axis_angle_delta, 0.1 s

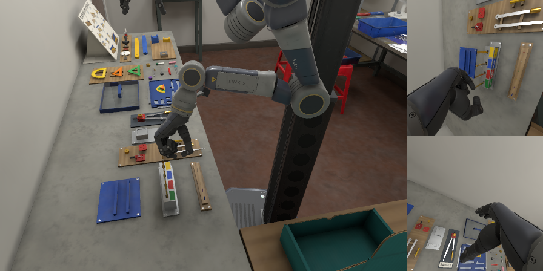R 427 -43 469, 0 0 -100, 100 0 0, 96, tips 15 -12 123, 21 106 124, 4 106 125, -13 107 122, -28 104 102. L 290 280 159, -29 53 -80, -87 20 45, 8, tips 18 -31 106, 18 -63 108, 7 -44 74, -10 -40 66, -21 -39 59. Base. Camera 187 850 700, 5 -78 -62, -100 -7 0

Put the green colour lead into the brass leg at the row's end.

left position: -1.1 -0.8 0.3; rotation: 0.64 0.15 0.75 12.3; thumb: 0.0 0.1 -0.1; index: 0.0 0.3 -0.1; middle: 0.0 0.0 -0.1; ring: 0.0 0.0 0.0; little: 0.0 0.0 -0.1
base: 0.0 0.0 0.0
